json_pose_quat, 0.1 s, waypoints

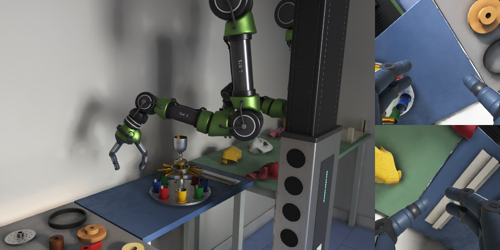R 414 -277 1003, 0 0 -100, -65 76 0, 20, tips 0 -19 146, 12 18 147, -12 18 147. L 382 386 1008, 0 -1 -100, 65 76 -1, 67, tips 0 43 145, 12 -42 147, -12 -42 147. Base. Camera -530 1118 1410, 64 -74 -21, -75 -66 1
{"right": {"position": [0.414, -0.277, 1.003], "rotation": [0.001, 0.346, -0.938, -0.001], "gripper": 0.020, "thumb": [0.000, -0.019, 0.146], "index": [0.012, 0.018, 0.147], "middle": [-0.012, 0.018, 0.147]}, "left": {"position": [0.382, 0.386, 1.008], "rotation": [0.000, 0.346, 0.938, -0.003], "gripper": 0.067, "thumb": [0.000, 0.043, 0.145], "index": [0.012, -0.042, 0.147], "middle": [-0.012, -0.042, 0.147]}, "base": [0.000, 0.000, 0.000]}

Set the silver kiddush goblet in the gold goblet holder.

{"right": {"rotation": [0.001, 0.342, -0.940, -0.001], "gripper": 0.019, "thumb": [0.000, -0.018, 0.146], "middle": [-0.012, 0.019, 0.147]}, "left": {"position": [0.382, 0.388, 1.003], "rotation": [-0.001, 0.347, 0.938, 0.000], "gripper": 0.068, "middle": [-0.012, -0.043, 0.147]}}
